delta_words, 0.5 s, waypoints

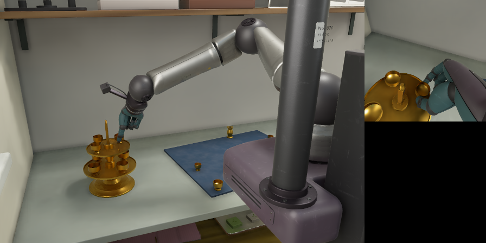R -217 402 987, -34 94 -4, -12 0 99, 16, tips 15 25 124, 15 68 125, 7 45 62, -10 43 56, -22 42 51. Base. Camera 569, 0 34 94, 100 1 0

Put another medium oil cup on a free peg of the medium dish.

R up 9 open 11t500492500i500508500m500499506r500497503l500498503 B500500500
